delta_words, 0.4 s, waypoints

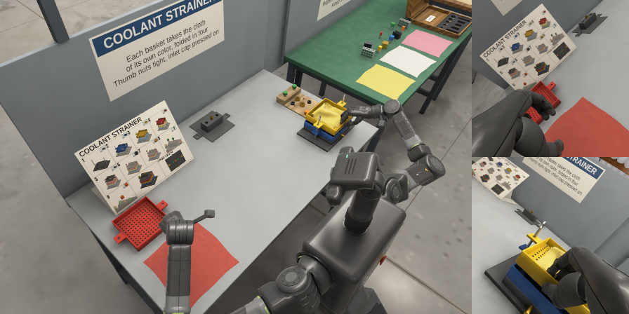R 510 1091 1163, -38 92 11, -82 -39 41, 0, tips 16 42 123, 21 56 125, 3 51 124, -12 47 120, -28 51 109. L -179 1026 565, 7 100 5, 53 0 -85, 42, tips 15 -18 124, 24 -75 125, 6 -76 125, -10 -41 66, -21 -39 60. Base. Camera 1188, 0 75 66, 100 0 0

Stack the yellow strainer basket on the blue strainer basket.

R down 12 tipaway 0t501542472i498465477m503487492r502492496l500500500 L right 0 open 1t500500500i500500500m500500500r500500500l500500499 B500500500
